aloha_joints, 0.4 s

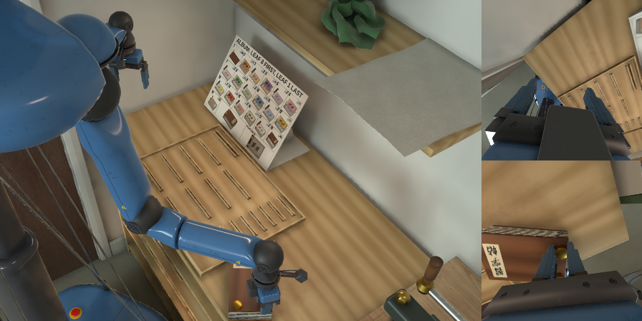R joints 82 4 88 0 -93 146, 131 -597 867, 0 0 -100, -75 -66 0, 23. L joints -10 30 80 0 -110 25, 596 125 1025, 0 0 -100, 26 -96 0, 94. Torso joints 806. Base. Camera -534 -852 2136, 63 31 -72, 45 -89 1
[-0.173, 0.521, 1.402, 0.001, -1.920, 0.440, 1.00, 1.439, 0.078, 1.543, 0.003, -1.620, 2.554, 0.24, 0.806, 0.000, 0.000, 0.000]

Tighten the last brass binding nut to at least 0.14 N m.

[-0.173, 0.521, 1.402, 0.001, -1.920, 0.440, 1.00, 1.437, 0.077, 1.547, 0.001, -1.622, 2.919, 0.17, 0.806, 0.000, 0.000, 0.000]
